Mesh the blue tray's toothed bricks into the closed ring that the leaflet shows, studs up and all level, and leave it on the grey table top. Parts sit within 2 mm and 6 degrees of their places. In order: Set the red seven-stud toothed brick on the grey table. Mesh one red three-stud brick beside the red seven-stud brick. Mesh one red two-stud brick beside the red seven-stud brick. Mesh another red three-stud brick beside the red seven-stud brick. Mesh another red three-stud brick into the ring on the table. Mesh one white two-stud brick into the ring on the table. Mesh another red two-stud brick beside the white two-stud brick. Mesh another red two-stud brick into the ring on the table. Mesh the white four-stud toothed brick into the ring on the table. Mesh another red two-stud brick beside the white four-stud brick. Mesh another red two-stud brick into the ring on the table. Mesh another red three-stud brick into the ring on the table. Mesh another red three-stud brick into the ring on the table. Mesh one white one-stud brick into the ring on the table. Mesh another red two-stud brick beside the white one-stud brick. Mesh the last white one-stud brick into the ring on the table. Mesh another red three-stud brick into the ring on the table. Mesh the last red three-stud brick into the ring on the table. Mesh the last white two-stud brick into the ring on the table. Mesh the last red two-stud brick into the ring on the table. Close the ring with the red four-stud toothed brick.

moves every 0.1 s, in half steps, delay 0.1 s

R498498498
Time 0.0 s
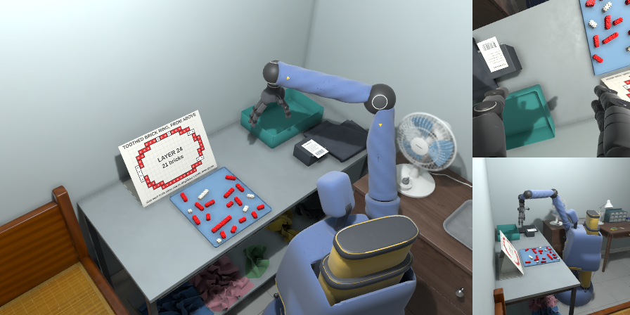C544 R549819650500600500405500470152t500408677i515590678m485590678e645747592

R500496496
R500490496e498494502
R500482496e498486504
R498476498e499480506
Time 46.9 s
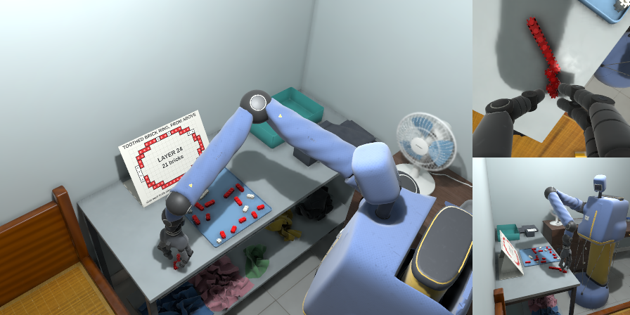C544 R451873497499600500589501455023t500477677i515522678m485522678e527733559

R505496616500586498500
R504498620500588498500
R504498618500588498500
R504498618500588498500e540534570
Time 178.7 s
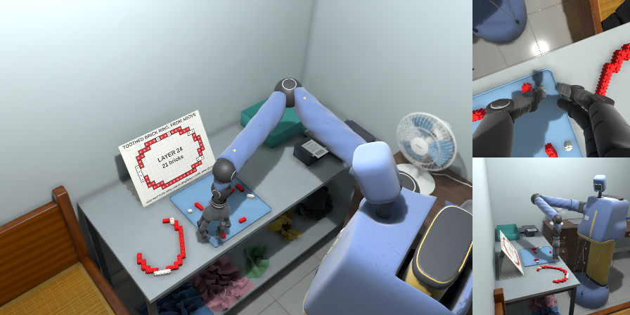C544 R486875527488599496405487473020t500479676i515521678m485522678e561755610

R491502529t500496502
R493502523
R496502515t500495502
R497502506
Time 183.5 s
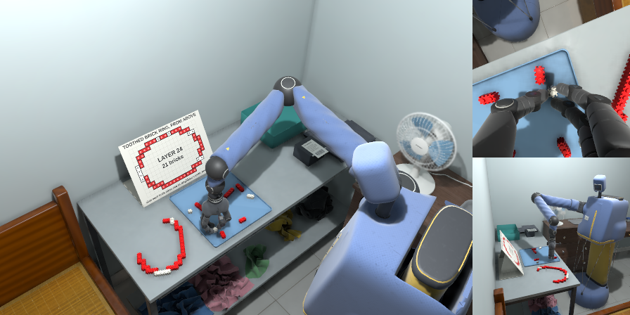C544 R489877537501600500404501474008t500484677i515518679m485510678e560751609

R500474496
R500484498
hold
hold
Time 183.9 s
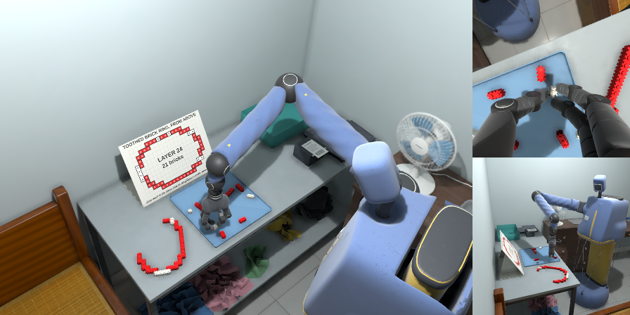C544 R489872537501600500404501474008t500484677i515518679m485510678e561747608

hold
R481498490500504500500
R460498482500508500500
R432500472500514500500
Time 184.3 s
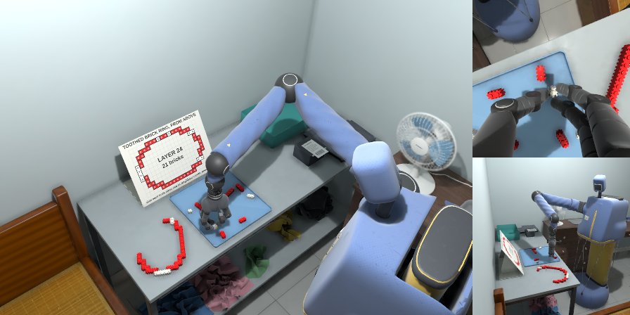C544 R488872537501600499403501475008t500484677i515518679m485509678e560748608

R414500466498518500500e442514454
R397500462498520502500e435516445
R391498460498522502500e433520439
R389498458498524502500i500495498e430524432
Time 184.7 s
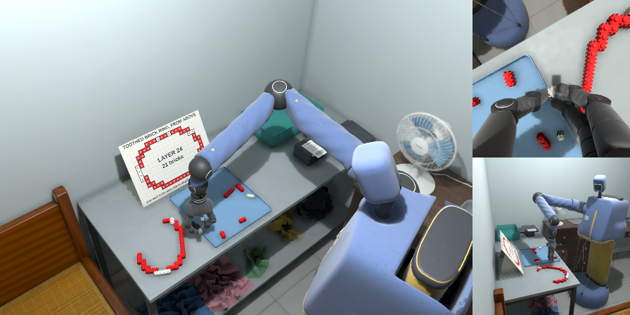C544 R468873529501600498401501488008t500484677i515518679m485509678e545751594

R386496457500524504500e431522427
R386496457500524504500e433524423
R387498459498524504500e434526419
R387498459498522504500e436528413
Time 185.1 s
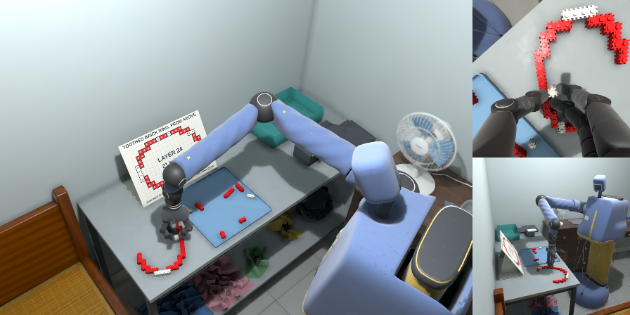C544 R447872521500600497400500504008t500483677i515518679m485509678e534754582

R389498458500522504500e437528405
R401500461500520504500e443528408
R414504468500518504500e452528415
R435506477500514504500
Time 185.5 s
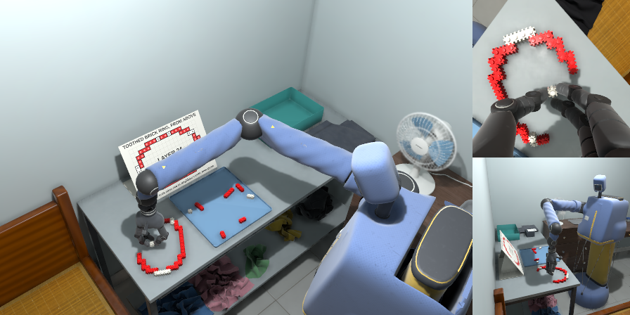C544 R424873513499600496402500519008t500483677i515518679m485509678e521759562

R454506483500510504500
R477504491
hold
hold
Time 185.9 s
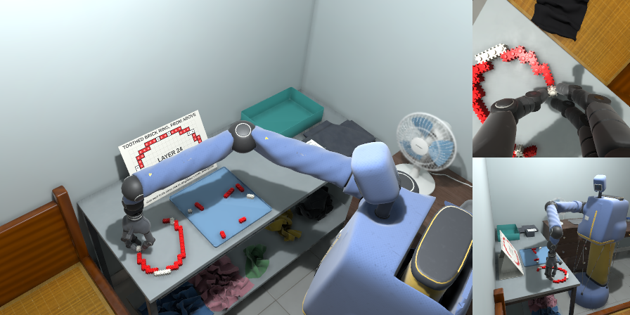C544 R413874509498600496404499526008t500483677i515518679m485509678e515763551

hold
hold
hold
R502498500
hold
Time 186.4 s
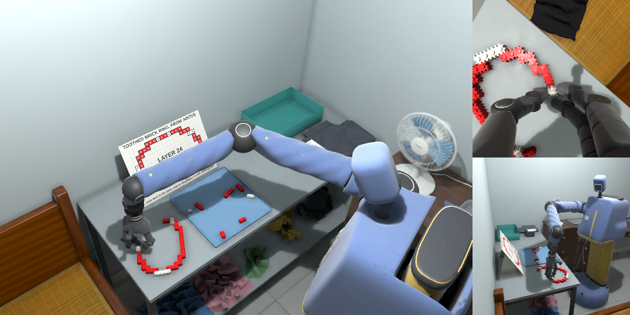C544 R413874509497600496404498526008t500483677i515518679m485509678e515763552

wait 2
R500502500500502500500
R500506500
R502508500
R502508498502500500500
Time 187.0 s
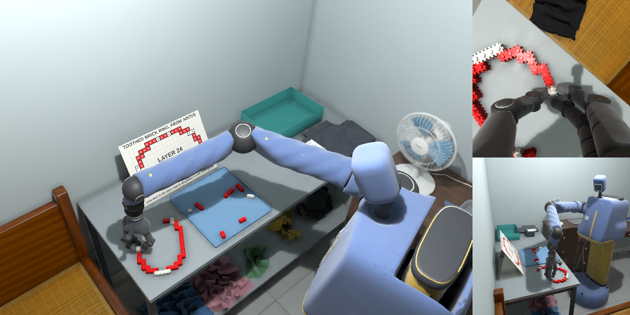C544 R413876509497600496404498527008t500483677i515518679m485509678e515764552

R502508498
R502508498
hold
hold
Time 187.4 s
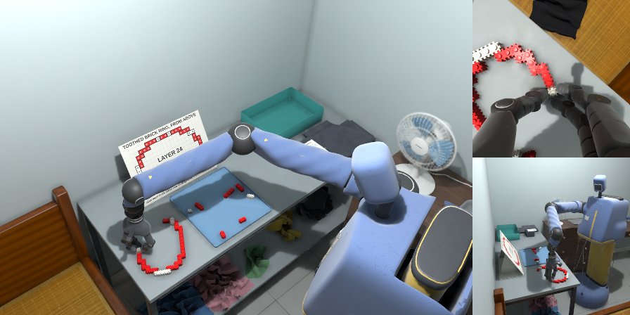C544 R413878509497600497404498527008t500483677i515518679m485509678e515765551

hold
R502502498
R502508498
R502510498
R502506500
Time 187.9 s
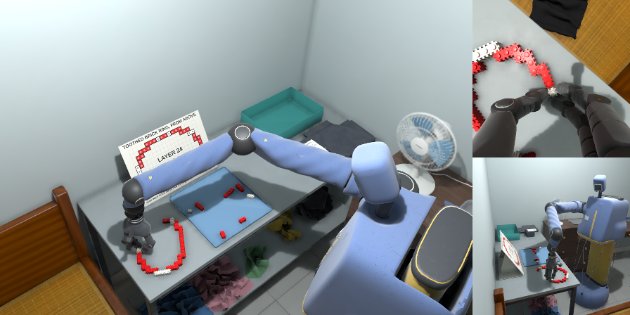C544 R413879509497600497404498527008t500483677i515518679m485509678e515766551

R502504500
hold
R502500498500496500500
R500498498500492500500t500502500i500496499
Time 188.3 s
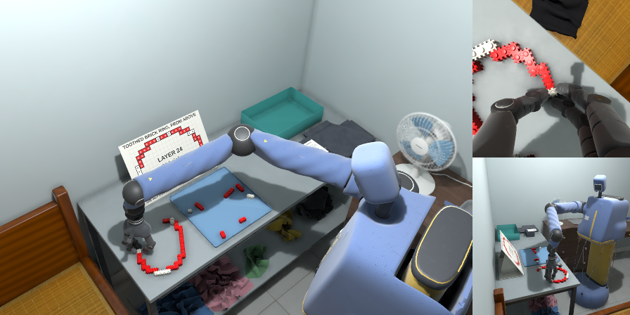C544 R413880509497600497404498527008t500483677i515518679m485509678e515767551

Rt500501500i500499500
R502498498t500499500i500501500m500501500
Rt500498500i500502500m500503500
Rt500496500i500503500m500504500
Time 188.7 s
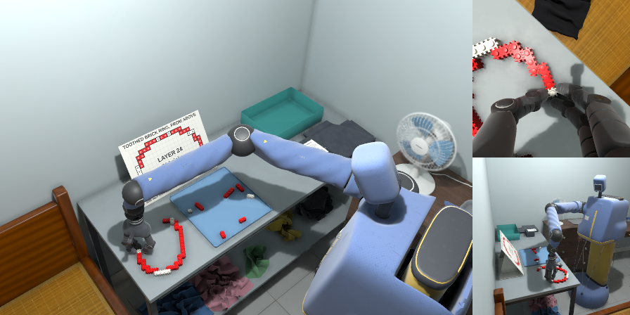C544 R413880509498600496403498524009t500483677i515519679m485510678e515766551

Rt500495500i500504500m500505500
Rt500493499i500504499m500510500
Rt500494499i500501499
Rt500496500
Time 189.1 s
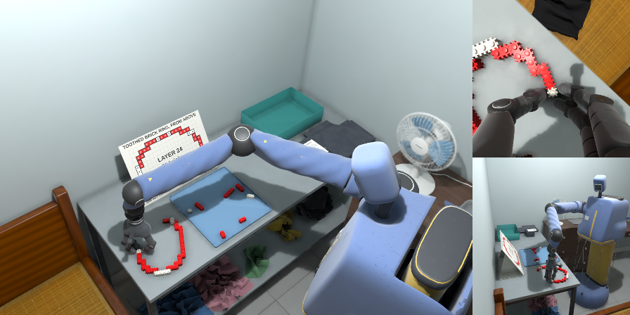C544 R413880509498600496403498524018t500478677i515522679m485515677e515766551

Rt500500501m500503501
Rt500502501
Rt500502500
Rt500502500
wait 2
R502488498
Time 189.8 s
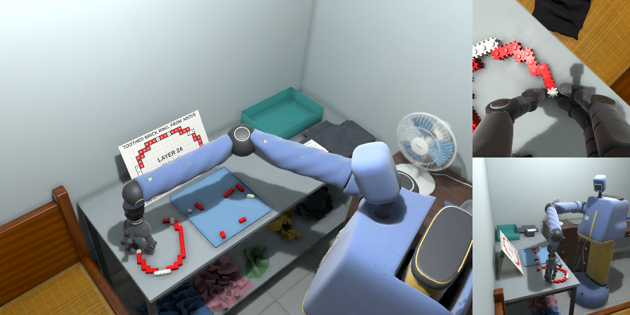C544 R413880509498600496403499524023t500477677i515522678m485522678e515766551

R502478498
R502468498
R504464500
R523470505500498500500t500499500e510476517
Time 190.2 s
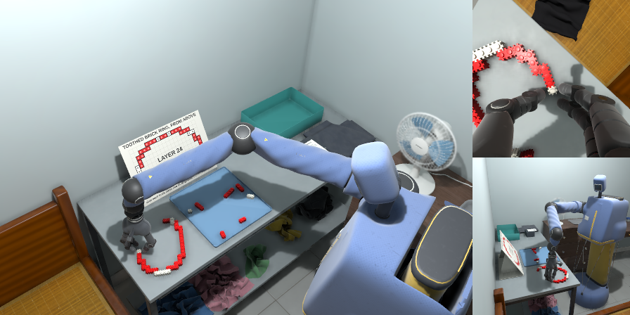C544 R413876509497600496403498524022t500477677i515522678m485522678e515764551

R546482513500496498500
R575490522500494498500
R598492527500492498500
R615494533502490500500
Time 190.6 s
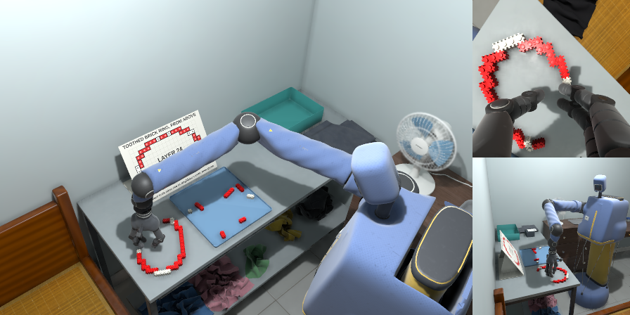C544 R427873513498600497402499520023t500476677i515522678m485522678e523759566

R625496534502490498500e566484601
R628498532500490496500e567484593
R626498532500490496500e568480585
R626500532502490496500e566458569
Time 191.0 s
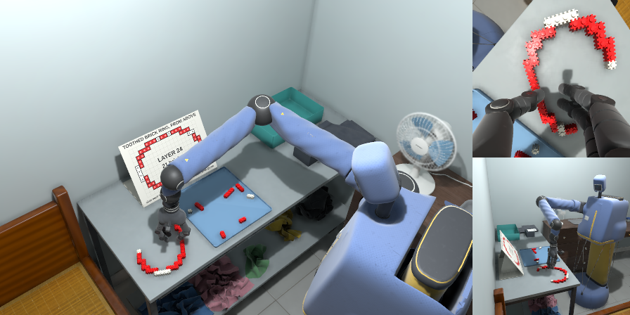C544 R450873520498600498401498514023t500476677i515522678m485522678e533755582

R627498534502490496500e568456563
R628498532502488496500e570472564
R627498534500490496500e572488564
R612498529500492496500
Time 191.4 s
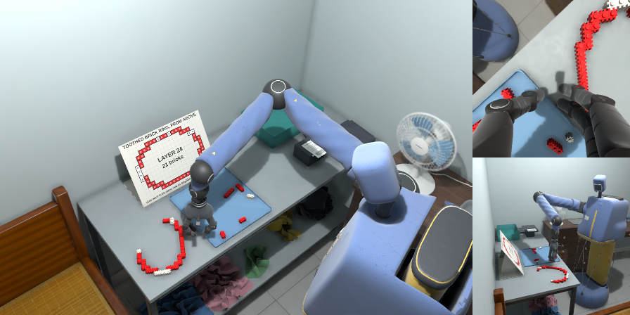C544 R476872527499600499400499506023t500476677i515522678m485522678e548747597

R596498525500492496500
R573498518502492496500
R552498512
R529498503
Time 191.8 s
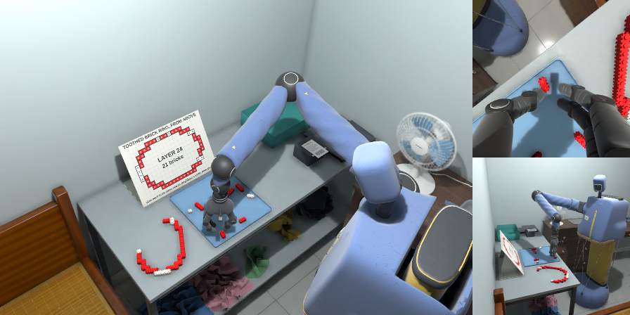C544 R496872533500600499400500501023t500476677i515522678m485522678e562746609

hold
hold
hold
hold
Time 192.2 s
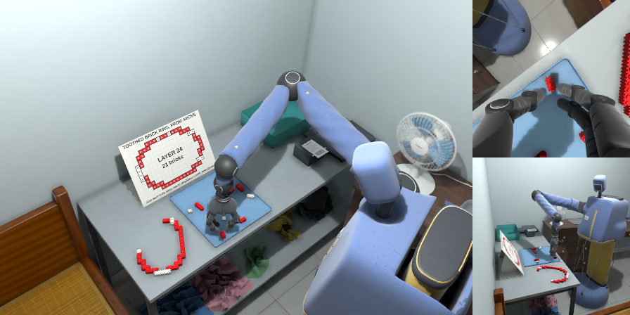C544 R497872533501600499400501501023t500476677i515522678m485522678e563746609

R500508500
R500520500e496512500
R500528500
R500524498
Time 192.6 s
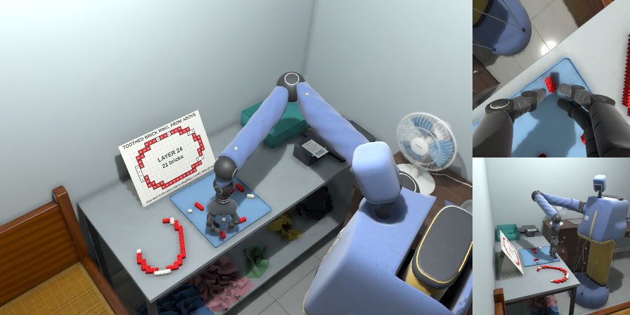C544 R497876534501600499400501501023t500476677i515522678m485522678e562747609

R502518498
R502512496
hold
R500500498
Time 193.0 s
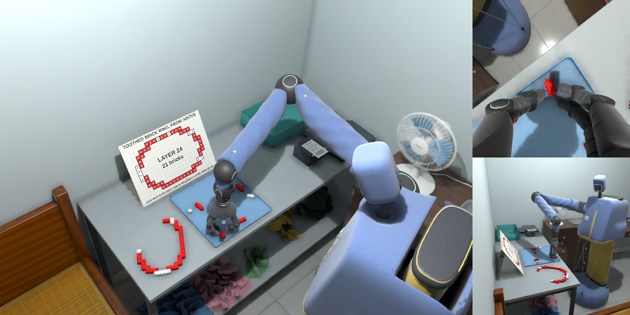C544 R497879534501600499400501501023t500476677i515522678m485522678e561750609

R500498498
Rt500506500i500495500m500494500
hold
Ri500495500m500494500
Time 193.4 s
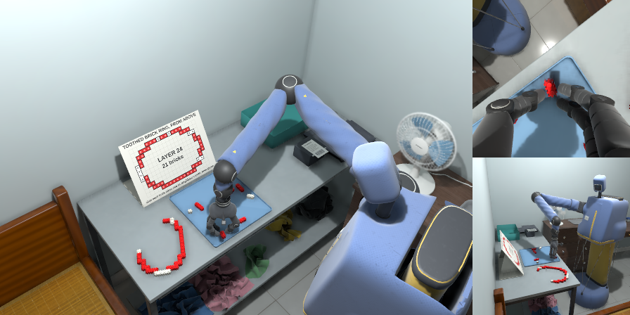C544 R497879534501600499400501501019t500479677i515520678m485520678e561750609

Rt500506500i500495500m500494500
Rt500501500i500499500m500494500
Rm500494500
Rm500494499
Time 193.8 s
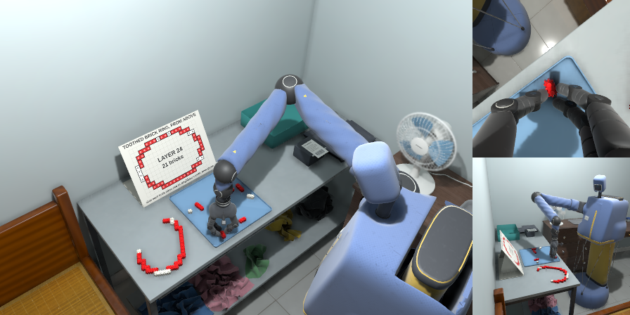C544 R497879534501600499400501501010t500482677i515518679m485513679e561750609

Rt500503499i500497499m500499499
Rt500505499i500496499m500499499
hold
hold
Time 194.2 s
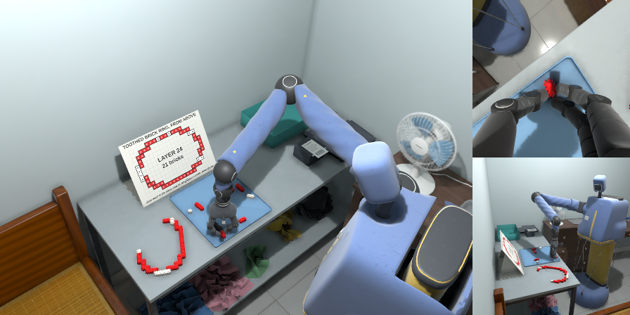C544 R497879534501600499400501501008t500483677i515518679m485509677e561750609

Rt500503499
R500498498
hold
R500494498
R500490498
R502482498
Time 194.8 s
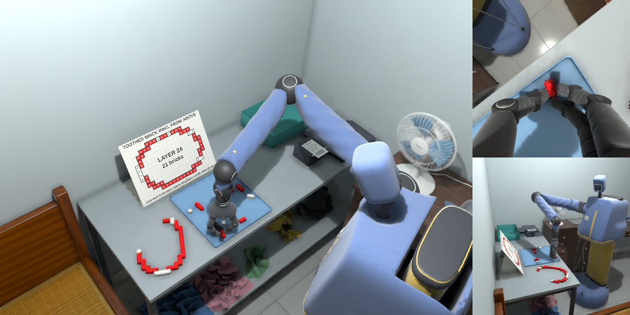C544 R497879534501600499400501501008t500484677i515518679m485509677e561750609

R502474498
R500468498
R500470498
R500478498
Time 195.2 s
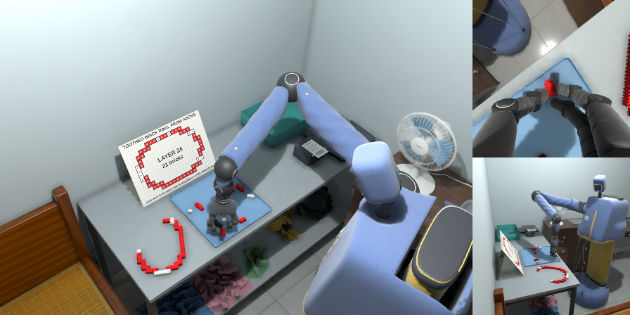C544 R497874534501600499400501501008t500484677i515519679m485509677e563747610

hold
hold
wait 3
R500498496
hold
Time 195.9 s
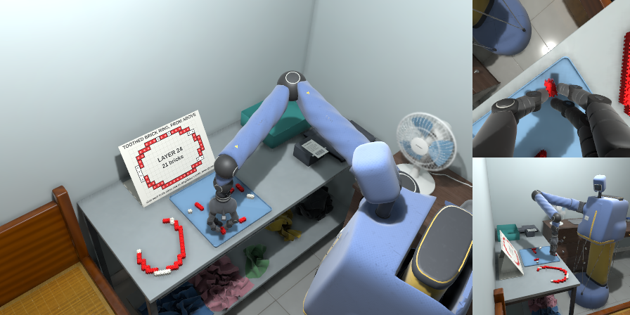C544 R497872534501600499400501501008t500484677i515519679m485509677e563746609

R500498496
hold
hold
R479498492500502500500e487498489
R452498489500504500500
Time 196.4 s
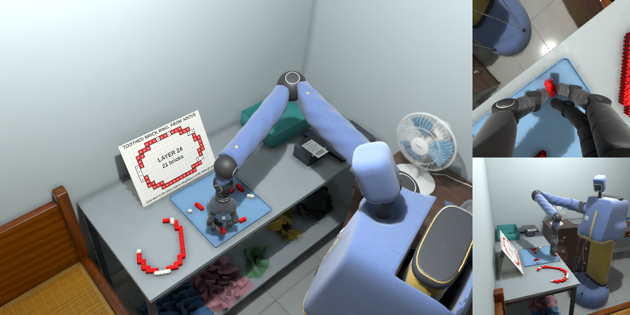C544 R497872534501600499400501501008t500484677i515518679m485509677e562746608

R424498483500506500500
R403500479500508500500
R387500477500510502500e433514445
R376498476500510502500e428512436
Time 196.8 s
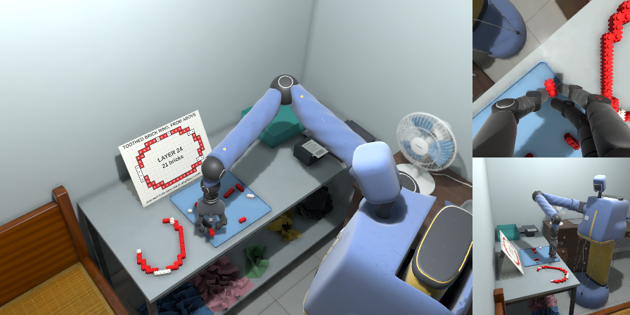C544 R483873531502600499400502505008t500484677i515519679m485509677e554747602

R374496474500510502500e427514430
R372496474500510502500e429518426
R372498474500510504500e431522421
R372498474500512504500e430522413
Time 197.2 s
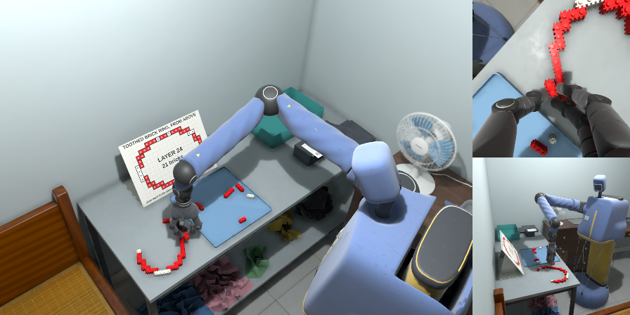C544 R453873525502600498401502513008t500484677i515519679m485509677e535750583

R372496474500512504500
R374496474500510504500
R387502477500508504500
R403504481500508504500
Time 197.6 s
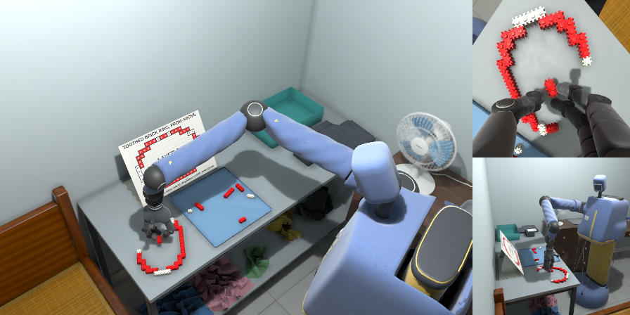C544 R430872520501600497402502520008t500484677i515519679m485509677e524754567

R426504486500508504500
R448506490e471520439
R475504493e484510464
hold
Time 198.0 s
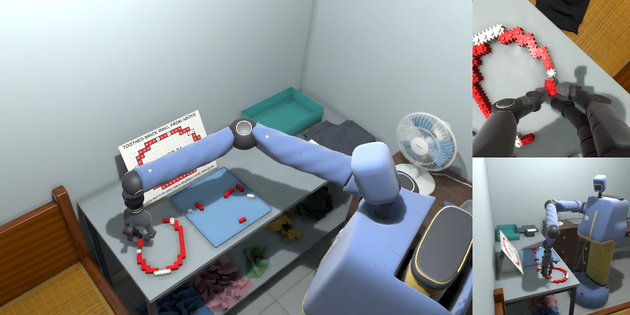C544 R412874517500600497403501525008t500484677i515519679m485509677e515759549

R502496500
hold
hold
hold
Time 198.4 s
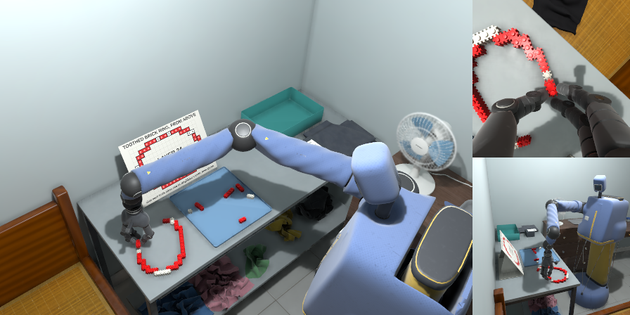C544 R412874517499600497403500525008t500484677i515518679m485509677e515759550

R502502500502502500500
R502506500504502500500
R502510498
R502510498
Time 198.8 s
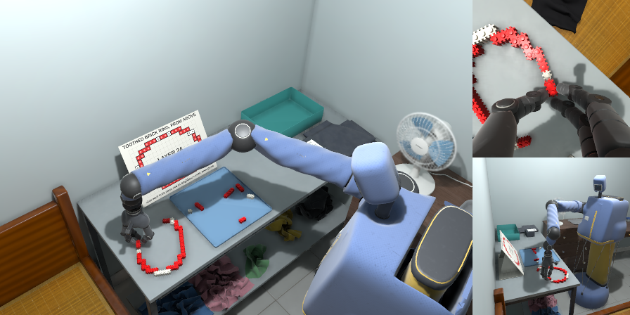C544 R412875517499600498403500526008t500484677i515518679m485509677e515760549

R502508500
R502506500
hold
R502500500
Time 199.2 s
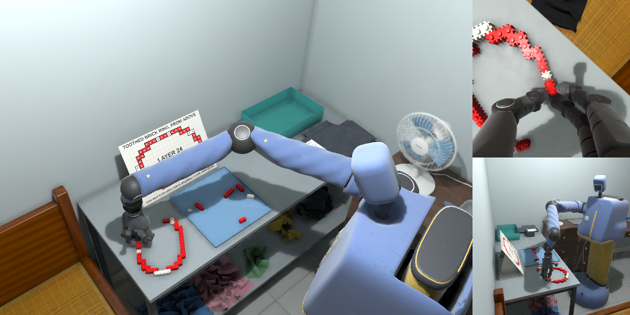C544 R412877517499600499403500526008t500484677i515518679m485509677e515761549

hold
hold
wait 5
R502502500
R502506500
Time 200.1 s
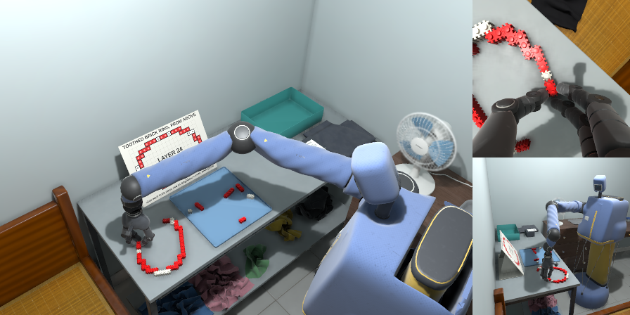C544 R412878517499600499403500526008t500484677i515518679m485509677e515761549

R502508498
R502506498
R504504498
R502502500
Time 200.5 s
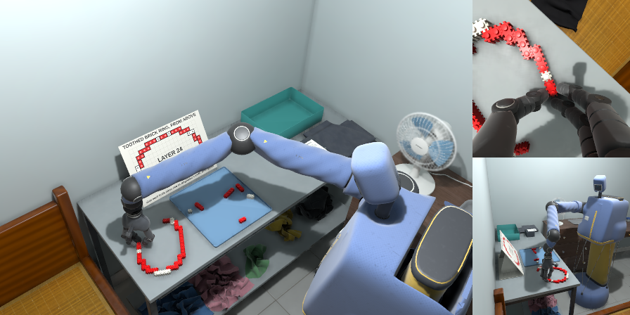C544 R412879517499600499403500526008t500484677i515518679m485509677e514763549

R502500498500496500500
R502498498500492500500t500502499
R502498498t500501500i500499500
Rt500499500i500501500m500501500
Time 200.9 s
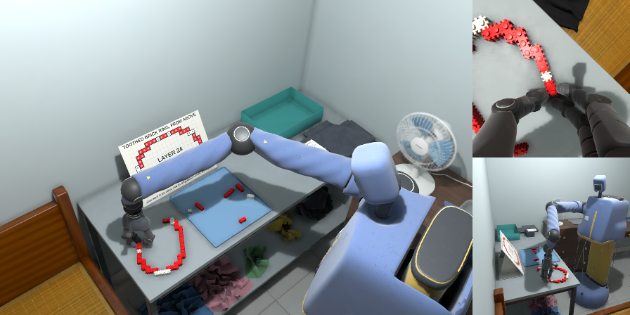C544 R412880517500600499403500523008t500484677i515518679m485509677e514763549

Rt500498500i500502500m500503500
Rt500496500i500504500m500504500
Rt500495500i500505500m500505500
Rt500494499i500504499m500510500
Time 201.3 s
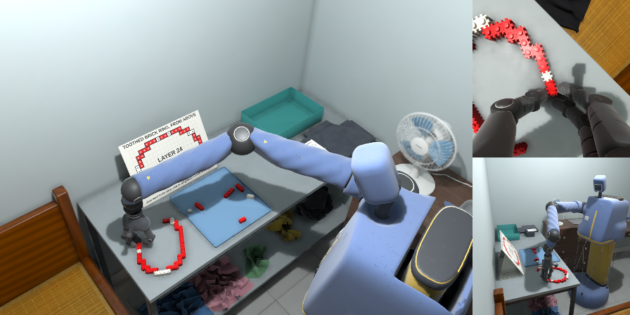C544 R412880517499600499402500522012t500482677i515521679m485511677e514763549

Rt500496499i500500499
Rt500498500m500507501
hold
hold
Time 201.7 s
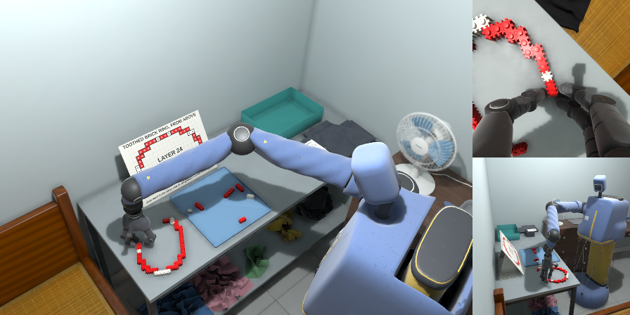C544 R412880517499600499402500522023t500476676i515523678m485520678e514763549

Ri500499500
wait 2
R502488498
R502478498
R502468500
R504464502500498500500
